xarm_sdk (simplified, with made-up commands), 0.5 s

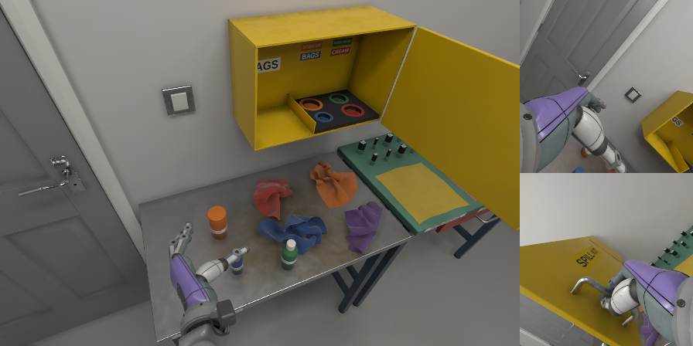R 427 -432 400, 29 96 0, 96 -29 0, 0, tips 15 46 122, 21 52 126, 4 48 123, -12 49 120. L 555 249 370, 70 -67 -26, -69 -72 0, 96, tips 15 12 123, 21 -106 124, 4 -106 125, -13 -107 122. Base. Camera 268 280 824, 66 -27 -70, -36 -93 2
right.set_servo_cartesian([426.7, -432.3, 400.4, -152.0, -89.8, 45.1])
right.set_gripper_position(0)
right.move_thumb(15.0, 46.0, 122.0)
right.move_index(21.4, 52.4, 126.1)
right.move_middle(4.2, 48.5, 123.2)
right.move_ring(-12.1, 49.2, 120.0)
left.set_servo_cartesian([555.5, 249.2, 369.7, -180.0, -74.6, -43.7])
left.set_gripper_position(850)
left.move_thumb(15.1, 12.0, 123.1)
left.move_index(21.1, -105.7, 124.2)
left.move_middle(4.0, -106.2, 125.3)
left.move_ring(-12.5, -106.9, 121.5)
base.move(0.0, 0.0, 0.0)

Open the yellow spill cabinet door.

right.set_servo_cartesian([426.4, -449.9, 400.6, -161.7, -89.9, 54.5])
right.move_thumb(18.0, 66.0, 112.0)
right.move_index(19.3, 33.3, 118.0)
right.move_middle(4.2, 44.9, 121.5)
right.move_ring(-12.1, 49.0, 119.9)
left.set_servo_cartesian([553.9, 249.1, 370.8, -179.7, -74.7, -44.0])
base.move(0.1, 0.0, 0.0)
